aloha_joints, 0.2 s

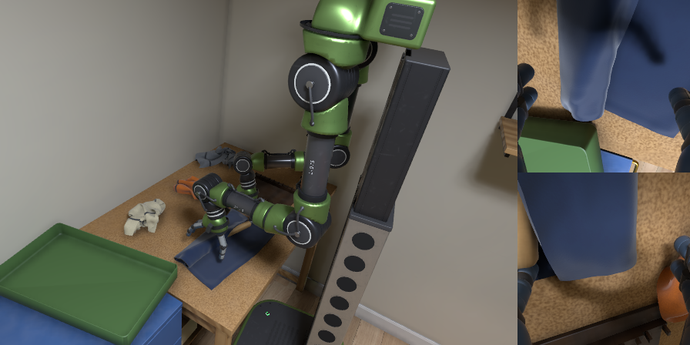R joints -23 -10 92 12 -101 31, 362 -101 43, 30 -4 -95, 94 -13 30, 124, tips 0 -71 145, 12 70 147, -12 70 147. L joints -12 -13 100 2 -112 4, 364 160 79, 27 -4 -96, -95 14 -27, 123, tips 0 71 146, 12 -69 146, -12 -70 146. Torso joints 797. Base. Camera -36 956 939, 25 -81 -52, -92 -37 13
[-0.214, -0.220, 1.751, 0.028, -1.949, 0.078, 0.98, 0.000, 0.071, 0.146, 0.012, -0.069, 0.146, -0.012, -0.070, 0.146, -0.403, -0.174, 1.605, 0.202, -1.768, 0.549, 0.99, 0.000, -0.071, 0.145, 0.012, 0.070, 0.147, -0.012, 0.070, 0.147, 0.797, 0.000, 0.000, 0.000]

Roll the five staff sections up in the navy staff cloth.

[-0.214, -0.220, 1.751, 0.028, -1.949, 0.078, 0.98, 0.000, 0.070, 0.145, 0.012, -0.070, 0.146, -0.012, -0.070, 0.146, -0.403, -0.174, 1.605, 0.203, -1.767, 0.551, 0.98, 0.000, -0.071, 0.146, 0.012, 0.070, 0.147, -0.012, 0.070, 0.147, 0.797, 0.000, 0.000, 0.000]
